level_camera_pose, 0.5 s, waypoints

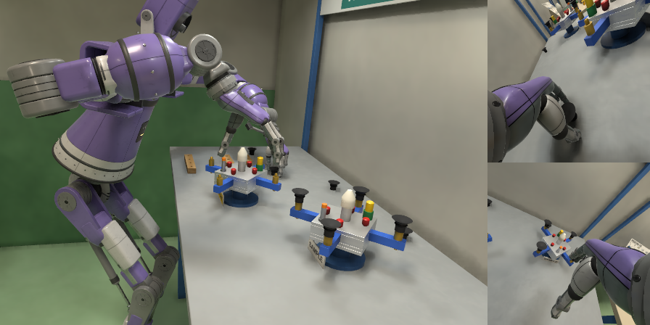R 25 218 734, 0 100 0, 99 0 -13, 96, tips 15 -12 123, 21 106 124, 4 106 125, -13 107 122. L 146 452 1311, 0 100 0, -52 0 85, 39, tips 15 -9 124, 15 -83 125, 6 -44 74, -10 -40 66. Base. Camera 468, 2 31 95, 100 -6 0
R506555434500600500599500487096t500500500i500500500m500500500r500500500 L537613578500600500448500585039t500500500i500500500m500500500r500500500 B500500500

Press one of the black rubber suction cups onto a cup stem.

L537613578500600500448500585031t500494500i500508500r500500501
